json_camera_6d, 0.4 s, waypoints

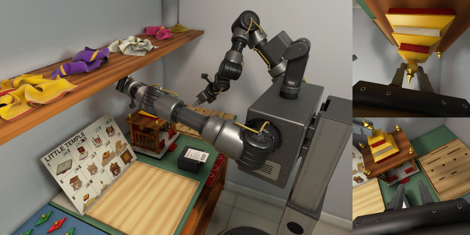R 110 -73 1252, -49 45 74, 64 -39 66, 34. L -133 -116 1301, 53 18 83, -76 -33 56, 29. Base. Camera 884, 0 -86 -51
{"right": {"position": [0.110, -0.073, 1.252], "rotation": [-0.588, -0.803, 0.098, 0.642, -0.389, 0.661], "gripper": 0.034}, "left": {"position": [-0.133, -0.116, 1.301], "rotation": [-0.374, 0.927, 0.036, -0.761, -0.329, 0.559], "gripper": 0.029}, "base": [0.000, 0.000, 0.000]}

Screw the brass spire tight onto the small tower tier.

{"right": {"position": [0.110, -0.073, 1.252], "rotation": [-0.588, -0.803, 0.099, 0.642, -0.389, 0.661], "gripper": 0.034}, "left": {"position": [-0.134, -0.116, 1.301], "rotation": [-0.368, 0.929, 0.032, -0.769, -0.324, 0.551], "gripper": 0.043}, "base": [0.000, 0.000, 0.000]}
